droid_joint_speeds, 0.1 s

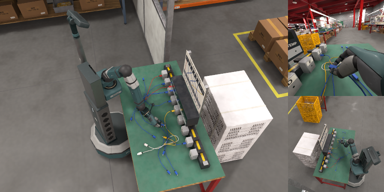R joints 78 40 123 -45 58, 224 -570 107, 62 -43 -65, -51 -86 9, 1, tips 16 36 124, 16 60 125, 7 45 63. Torso joints 628. Base. Camera -460 -1354 1874, 33 51 -80, 82 -57 -2

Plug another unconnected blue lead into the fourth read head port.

[-0.36, 0.33, -0.18, -0.27, -0.29, 0.99, 0.009, 0.016, -0.008, 0.000, 0.000, 0.000, 0.000, 0.000, 0.000, 0.000, 0.000, 0.000, 0.00]
